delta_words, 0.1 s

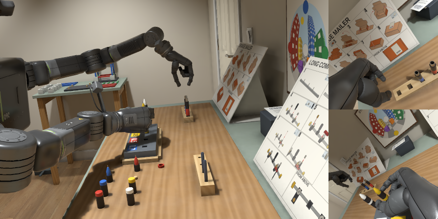R -92 256 1026, 13 18 97, 99 0 -13, 12, tips 15 28 124, 16 65 126, 6 44 74, -10 40 66, -22 39 59. L 58 232 1351, 0 100 0, -100 0 0, 13, tips 15 -27 125, 15 -67 125, 6 -43 74, -10 -40 66, -21 -39 60. Base. Camera 371, -2 24 97, 100 10 0

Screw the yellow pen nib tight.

R right 1 tipaway 0 close 1t500501500i500499499m500500500r500500500l500500499 L right 0 close 1t500500500i500500500m500500500r500500500l500500499 B500500500
